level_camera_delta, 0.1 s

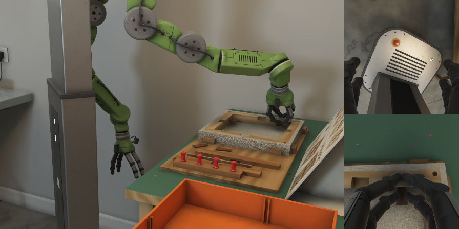R 413 431 1479, 23 85 48, 90 0 -43, 0, tips 18 -6 146, 18 7 146, -18 11 147, -18 -11 147. L -179 737 1650, 12 98 -13, 76 -18 -62, 126, tips 18 74 147, 18 -74 147, -18 -74 147, -18 74 147. Base. Camera 1308, 1 28 96, 100 -2 0

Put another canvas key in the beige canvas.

R504500507500500500501t500503499i500496498m500492497r500507497 L500500500r500500500 B500500500
